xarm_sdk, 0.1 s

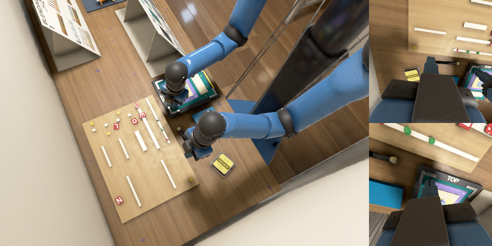R 441 -106 35, 1 1 -100, 50 -87 0, 1. L 502 131 135, 21 -1 -98, -4 -100 0, 0. Base. Camera 686 328 1022, -23 -32 -92, -89 45 6
right.set_servo_cartesian([441.4, -105.6, 35.2, -179.8, -0.6, 29.9])
right.set_gripper_position(13)
left.set_servo_cartesian([502.1, 131.4, 134.5, 179.8, -12.1, -2.4])
left.set_gripper_position(0)
base.move(0.0, 0.0, 0.0)

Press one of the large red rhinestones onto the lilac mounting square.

right.set_servo_cartesian([439.8, -106.5, 31.9, -179.6, -0.2, 29.9])
right.set_gripper_position(51)
left.set_servo_cartesian([502.5, 131.1, 134.4, 179.8, -12.1, -2.4])
left.set_gripper_position(3)
base.move(-0.2, -0.1, 0.0)
